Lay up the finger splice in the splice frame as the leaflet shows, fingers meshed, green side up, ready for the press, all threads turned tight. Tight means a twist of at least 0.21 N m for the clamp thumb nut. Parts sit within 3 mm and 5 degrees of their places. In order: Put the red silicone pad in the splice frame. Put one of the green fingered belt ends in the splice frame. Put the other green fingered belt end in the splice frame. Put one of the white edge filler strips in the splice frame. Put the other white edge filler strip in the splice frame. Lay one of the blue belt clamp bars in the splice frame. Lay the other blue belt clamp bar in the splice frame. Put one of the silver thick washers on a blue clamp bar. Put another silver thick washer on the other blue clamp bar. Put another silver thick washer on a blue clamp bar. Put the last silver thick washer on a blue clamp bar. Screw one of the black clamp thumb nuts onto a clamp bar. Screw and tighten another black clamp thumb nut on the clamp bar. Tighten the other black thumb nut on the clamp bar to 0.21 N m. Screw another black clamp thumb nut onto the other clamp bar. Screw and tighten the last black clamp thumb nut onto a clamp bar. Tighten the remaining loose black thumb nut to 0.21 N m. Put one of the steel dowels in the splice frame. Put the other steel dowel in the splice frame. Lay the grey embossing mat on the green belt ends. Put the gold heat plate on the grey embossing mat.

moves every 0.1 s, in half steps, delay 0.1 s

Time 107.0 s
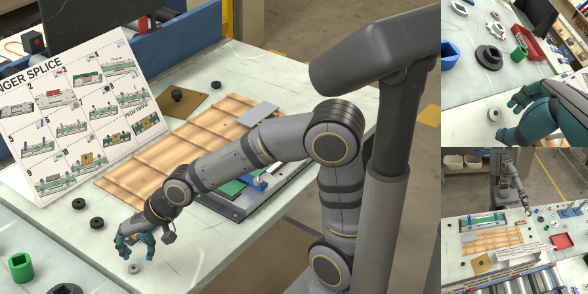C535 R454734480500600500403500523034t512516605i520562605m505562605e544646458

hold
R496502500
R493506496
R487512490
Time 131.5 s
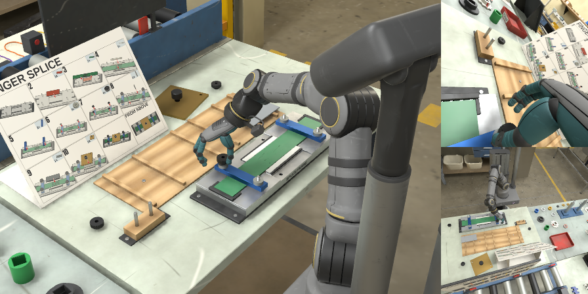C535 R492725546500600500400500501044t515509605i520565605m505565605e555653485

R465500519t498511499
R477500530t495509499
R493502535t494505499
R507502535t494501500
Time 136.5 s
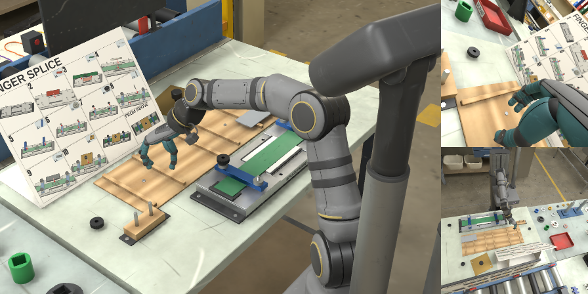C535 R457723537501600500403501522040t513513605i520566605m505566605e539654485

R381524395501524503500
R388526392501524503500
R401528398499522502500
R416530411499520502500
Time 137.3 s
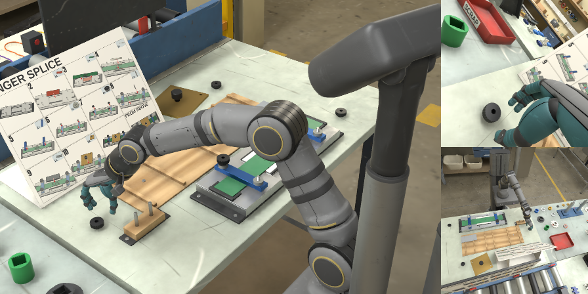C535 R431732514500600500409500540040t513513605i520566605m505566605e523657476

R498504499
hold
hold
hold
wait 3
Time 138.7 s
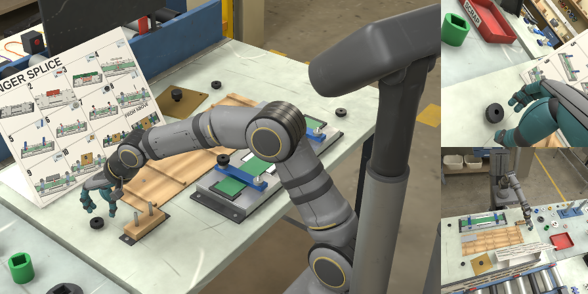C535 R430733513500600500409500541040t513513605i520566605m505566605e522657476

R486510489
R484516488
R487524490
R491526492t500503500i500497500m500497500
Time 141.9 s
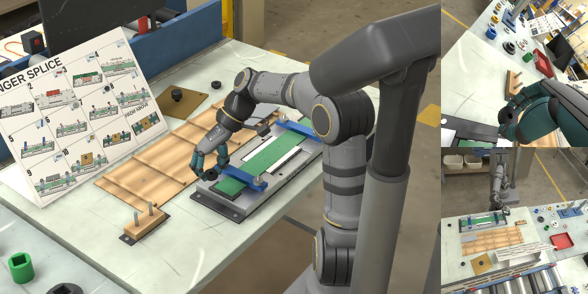C535 R494718527500600500411500455022t512523604i520558605m505557605e550648474

R618502534498422499500
R606506529498428499500
R589510526498440499500
R562514517498458499500
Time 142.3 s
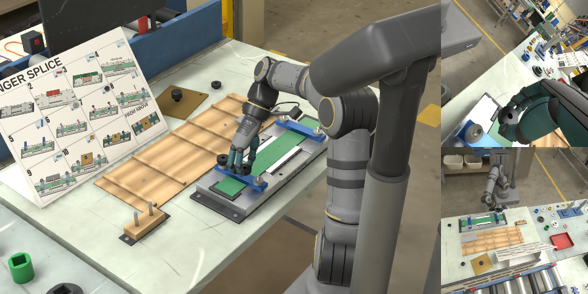C535 R513719532500600500439500421022t512523604i520558605m505557605e554652484

R536518510498474499500
R516514505i500494498m500496499
hold
hold
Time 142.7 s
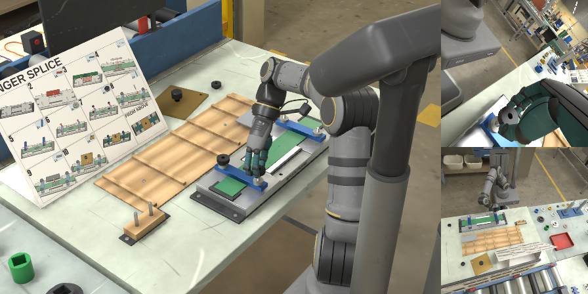C535 R518721533500600499448499414022t512523604i520558605m505557605e555654487

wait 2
R499500502
R498502503
R497506505
R498508503
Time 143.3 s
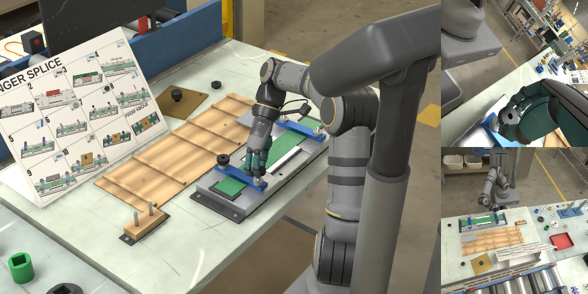C535 R518721533500600499448499414022t512523604i521558605m505557605e555654487

R499510502
R499512502503500499500
R499512502
R499512502
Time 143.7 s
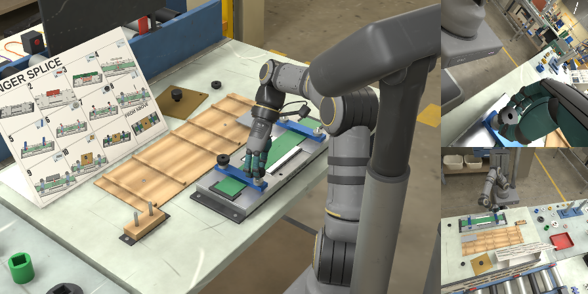C535 R518723534500600500448500414022t512523604i521558605m505557605e555654488

R500510500
R500506500
hold
hold
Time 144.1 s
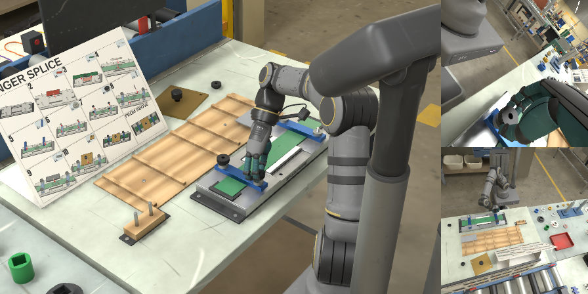C535 R518724534500600500448500414022t512523604i521558605m505557605e555654488

R500500500500544500500
R503500499500590500500
R503500499500626500500t502510498m500497500
R503500499500634500500t502507498i499496499
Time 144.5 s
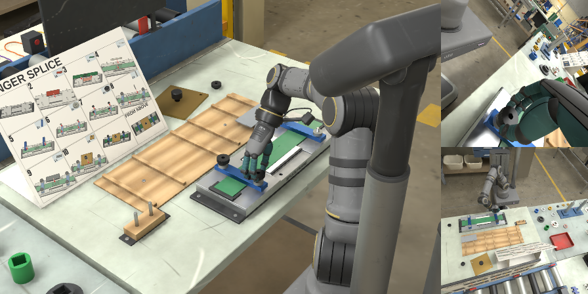C535 R518724533501600501422501438022t511523604i521557605m505557605e556651481

R498498499499602502500t501503500i500499500m500499500
R495498497t501500500i500501500m500500499
R489498495t501499500i500502500m500501499
R484498492t501499500i500503500m500502500
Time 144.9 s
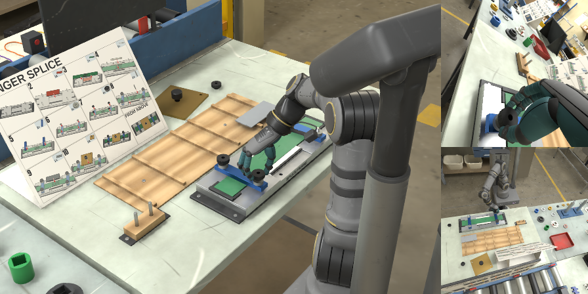C535 R518724533500600500403500476025t510520605i521558605m505557605e554648472

R484498483500498500500t502499499i500503500m500503500
R485500475500492500500t502496499i500506500m500506500
R481500470500488500500t504497499m500506500
R476500469500486500500t505500500
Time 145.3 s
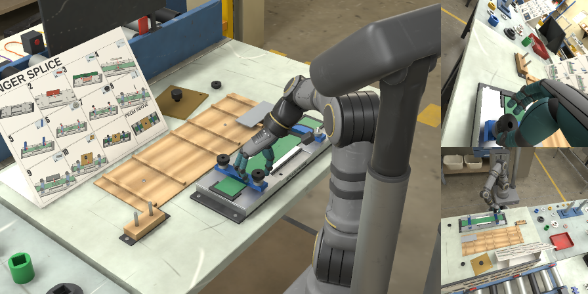C535 R515724530500600500403500475041t510510604i521564605m505563605e553647469

R470500477500484500500t505503500
R464498485500484500500t504506500i499500501
R465500500500484500500t501508500
R468500514500484500500t499510499
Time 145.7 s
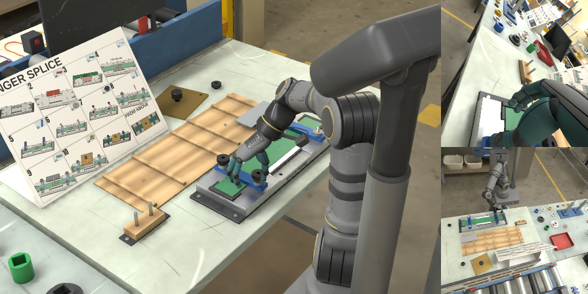C535 R512724527500600500405500468045t517507604i520565605m505564605e553647469

R477500523500484500500t495510500
R488500532500484500500t493507500
R504500533500484500500t491502500
R516502531500484500500t490497500
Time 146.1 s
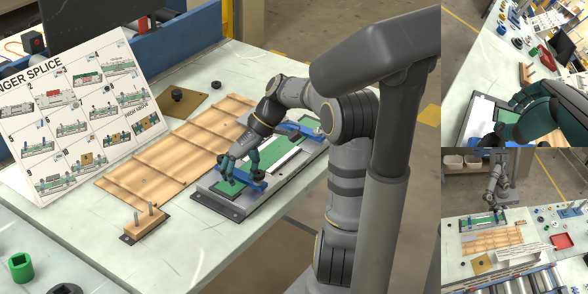C535 R508724530501600500408500461030t519522604i520565606m505564605e553648474

R528502524500484500500t491492501
R536502515500484500500t493488501
R538502502499484502500t497485502
R535502488499484502500t501485502
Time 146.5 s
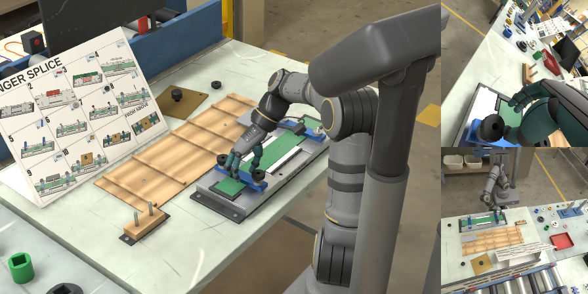C535 R512724533501600500411500454031t506522603i520565606m505564605e554650478

R528500477500484500500t505488501
R519500469500484500500t507493501
R504500467500484500500t506499500
R492500467500484500500t504503500
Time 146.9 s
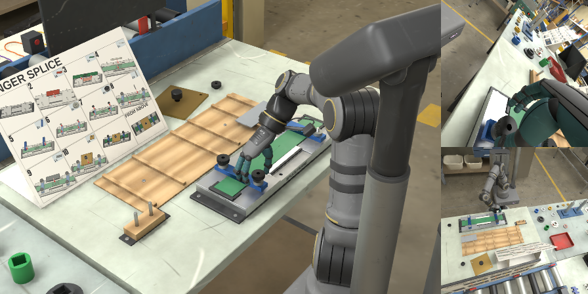C535 R516724530500600500416500446045t510507605i520565606m505564605e555649477

R480500471500484500500t502506500
R473500479500486500500t501507500
R467500489500486500500t500509500
R466500503500486500500t497510500
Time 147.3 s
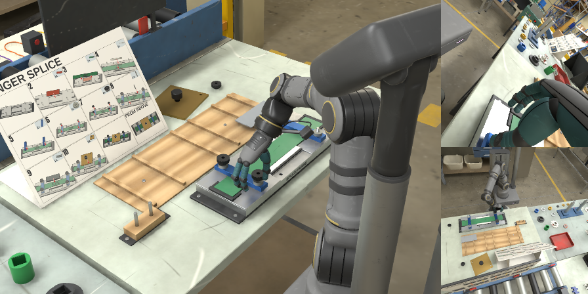C535 R513724525500600500421500439045t518508605i520565606m505564605e553648475

R472500516500484500500t494510499
R477500526500484500500t491508499
R491502534500484500500t489503499
R504502535500484500500t490497500
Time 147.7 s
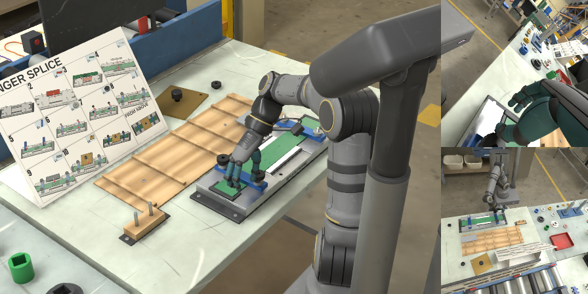C535 R510724527500600500425500434030t516522603i520565606m505565605e553650478

R519502530500484500500t493493501
R529502525500484500500t496491501
R536502515500486500500t499489502
R538502502500486500500t502488501
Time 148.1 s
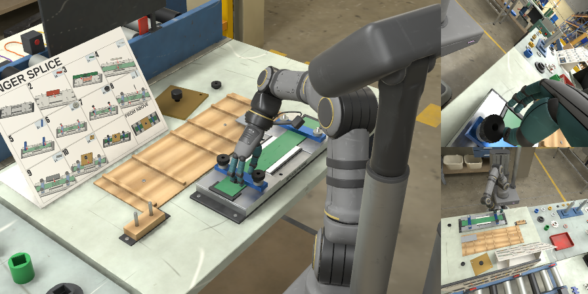C535 R512724531500600500431500427032t506521603i520565606m505565605e554652483

R535500488500486500500t505490501
R528500477500486500500t508493501
R516500470498486499500t509497501
R503500464498486499500t507501501
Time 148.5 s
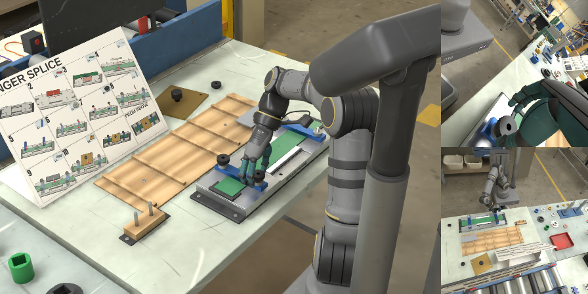C535 R517724530500600500437500422044t510508604i520565606m505565605e555651482

R489500468498486499500t505503500
R480500471500484500500t503505500
R473500483500484500500t501506500
R469500493500486500500t498508500
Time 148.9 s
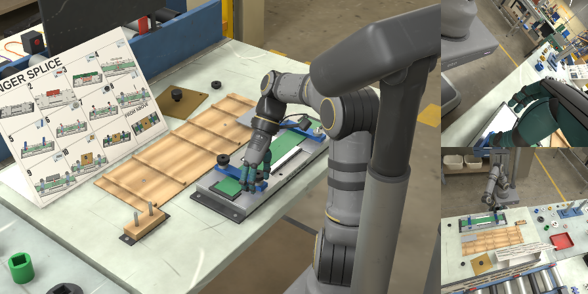C535 R516724525500600500444500417046t518507605i520565606m505565605e554650480

R468500506500490500500t495508499
R471500520t493507499e502514532
R480502533
R492502540t490498500
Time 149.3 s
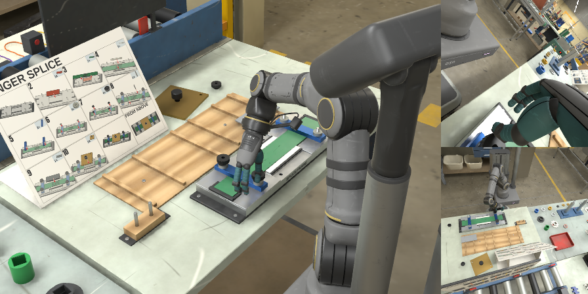C535 R512724525501600500448500415032t521520603i520565606m505565605e553651482

R508502540t488493501
R520502536t489488502
R531502526t493485502
R536504515t499484502
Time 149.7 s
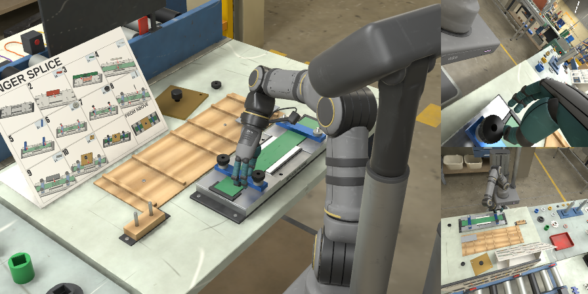C535 R512724530500600500449500414030t506522603i520565606m505565605e554653486

R527502505t504487501
Rt507492501
Rt506500500
Rt504505500
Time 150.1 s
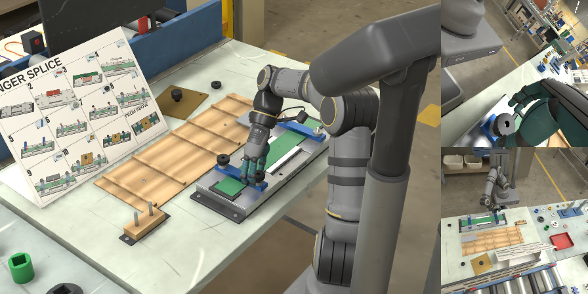C535 R517724531500600500448500414045t510507605i520565606m505565605e555653486

Rt503506500
hold
Rt502504500
Rt502505500
R503500495
R508500486t501506500
R510500476
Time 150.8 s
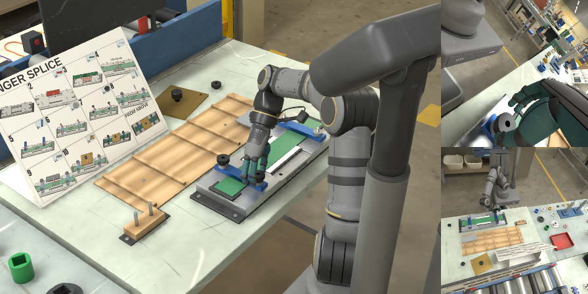C535 R517724531500600500448500414041t512511605i520565606m505565605e555653486

R505500468
R496500465t501507499
R485500467t501509499
R473500475t499510499
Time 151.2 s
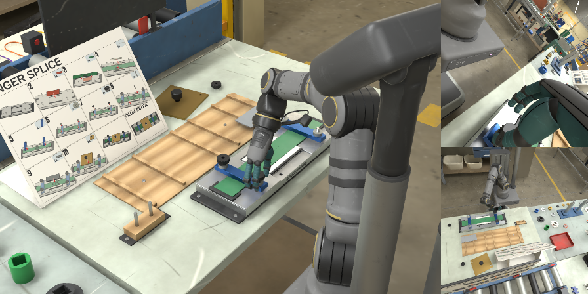C535 R518725527500600500448500415043t514510605i520565606m505565605e555651482

R464498485
R462498501t495507499
R466500514t494503499
R476502528t493499500
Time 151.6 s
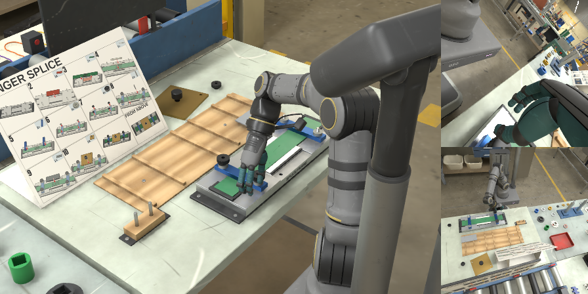C535 R514724524500600500448500415033t517520604i520565606m505565605e554651481

R489502533t496496500
R504502535t497494501
R516502535t498491501
R526500527t499489502
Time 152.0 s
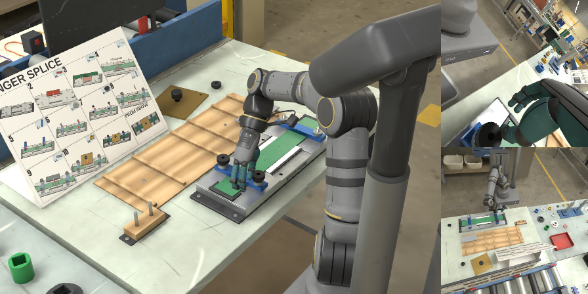C535 R511724528500600500448500414029t510523603i520565606m505565605e554653486

R535500516t502487502
R536500503t505488501
R533500487t508492501
R524500475t509496500
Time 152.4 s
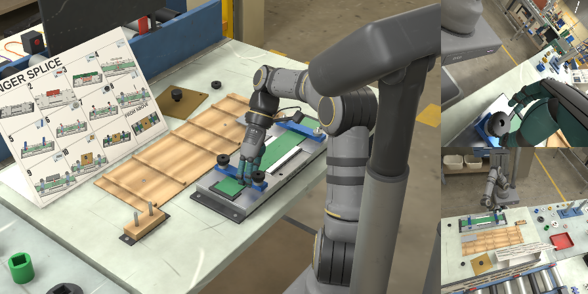C535 R515725531500600500448500414041t506511604i520565606m505565605e555654487

R512500468t507500500
R499500467t504502500
R485500470t501505500
R474500477t498506500
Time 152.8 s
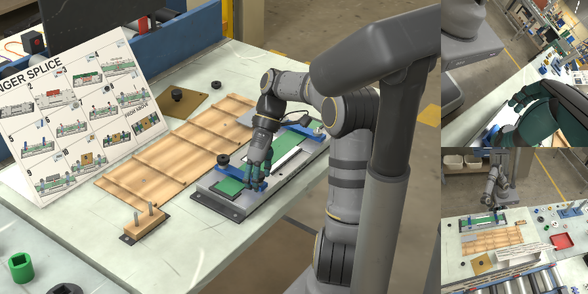C535 R518725526500600500448500414045t516507604i520565606m505565605e555651481

R466500486t497508500
R465500500t495507500
R466500514t492507500
R472500527
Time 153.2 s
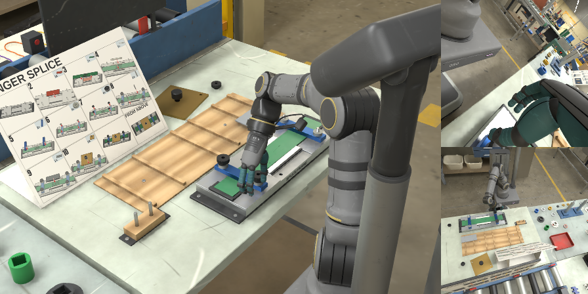C535 R514725524501600500448500415038t521515604i520565606m505565605e554651482

R484502537t488499500
R499502539t490494500
R515502537t492491500
R527502528t497489500
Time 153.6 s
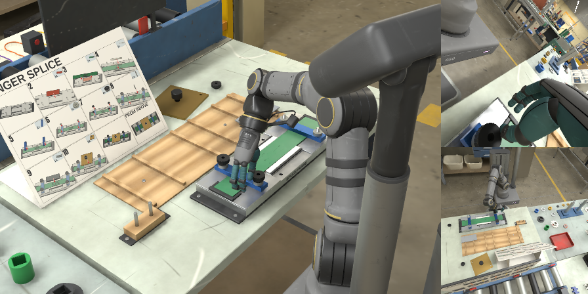C535 R511725528500600500448500414029t510523604i520565606m505565605e554653485

R535502516t500489501
R536502503t503490501
R532500489t506493501
R523500477t508496501
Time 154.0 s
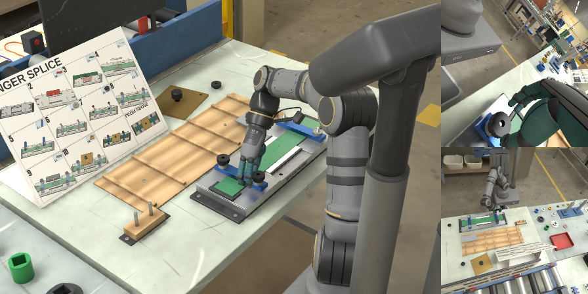C535 R516725531500600500448500414042t505510604i520565606m505565605e555653486

R511500470t507500501
R497500466t507503500
R484500469t504505500
R475500476t502507500
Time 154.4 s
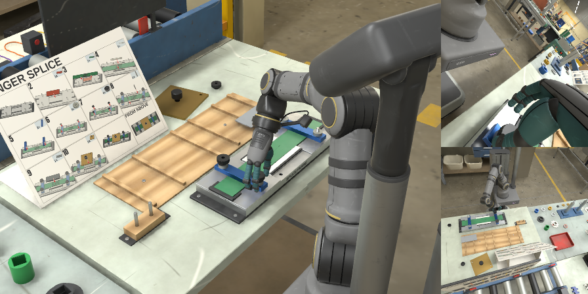C535 R518725526500600500448500414047t514505605i520565606m505565605e555651481

R466500486t500509500
R459500498t497510500
R453500511t494510500
R458500526t493507500
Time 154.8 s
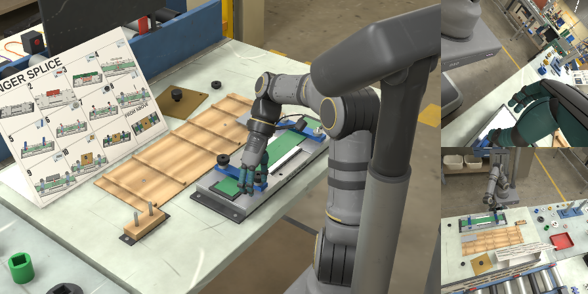C535 R514725524501600500448500415041t523511605i520565606m505565605e554651481

R475500541t490501500
R499502548t490497500
R520500547t494496500
R537502536t498495500
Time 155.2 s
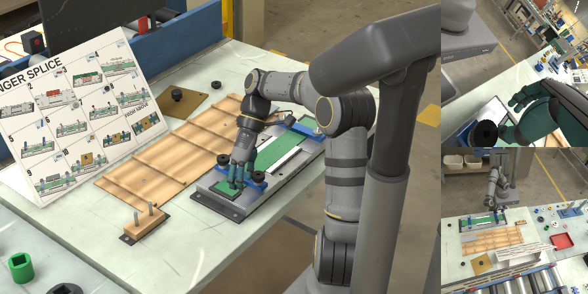C535 R510725529500600500448500414033t512519604i520565606m505565605e553653486

R549502520t502496500
R546502509
hold
hold
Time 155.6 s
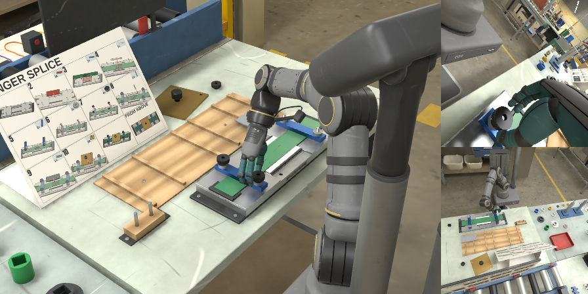C535 R517725533500600500448500414038t512514604i520565606m505565605e555654488

R504500500
Rt501505500i500494499m500496500
hold
R500500500t500505500i500494500m500496500
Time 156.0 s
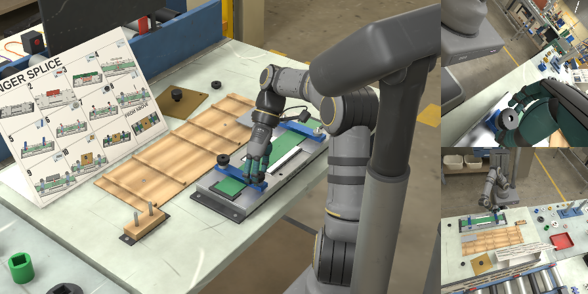C535 R518725533500600500448500414037t512514604i520563606m505564605e555654488

Rt500504500i500496500m500496500
Rt500504500i500496500m500496500
Rt500504500i500495500m500496500
Rt500499500i500501500m500496500
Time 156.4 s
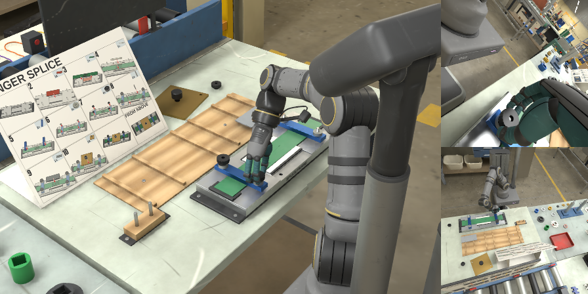C535 R518725533500600500448500414026t513519604i520557605m505559605e555654488

Rt501507498i500498499m500498499
Rt501515496i499494498m500495498
Rt502518495i499492498m500494497
Rt501513497i499494499m500495499
Rt502513497i499493498m500494498
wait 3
R500500500500524500500
R500500500500548500500
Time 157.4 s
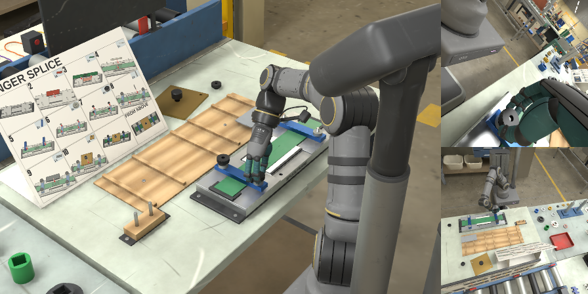C535 R518725533500600500446500416023t512521604i520556605m505557605e555654487

R500500500500568500500
R500500500500576500500
R500500500500580500500
R500500500500580500500t502515496
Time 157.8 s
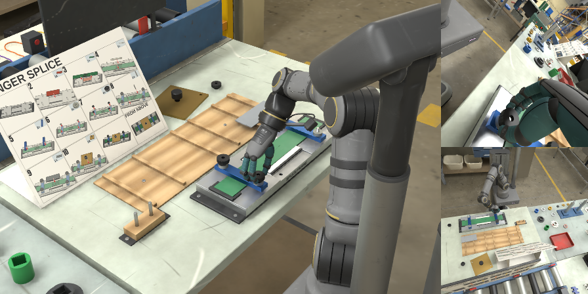C535 R518725533500600500422500438023t512521604i520556605m505557605e556651482

R499500502500580500500t503516496m500494498
R499500502499580502500t503517495i499492498m500493497
R501500503500580500500t503518495m500492497
R502500501502580501500t503519495i499491498
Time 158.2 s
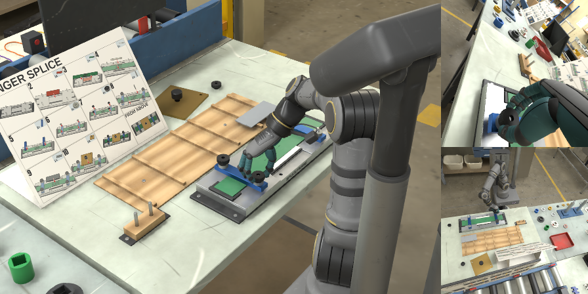C535 R518725533500600500403500477023t512521604i520556605m505557604e555648473

R502500501502580501500
R500500500500580500500
R500500500500580500500
R500500500500580500500
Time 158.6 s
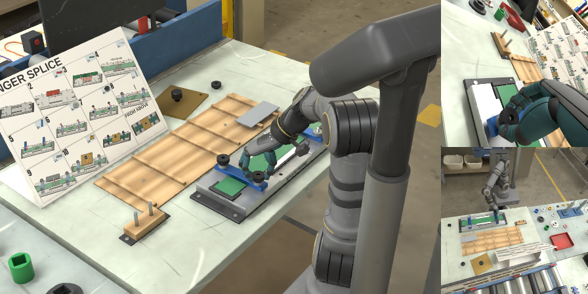C535 R518725533500600500403500526022t512522604i520556605m506557605e551645459

R502500501500580500500e469502427
R501500503500580500500t505519494i498490497m499490497
R502500504500580500500
R502500504500580500500
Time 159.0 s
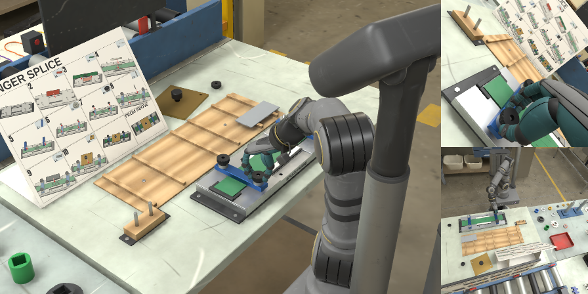C535 R518725533500600499420500560022t512523604i521555605m506558605e547645450

R502500504501580498500
R502500504501580498500e440524438
R502498504503580499500
R503498502502582501500
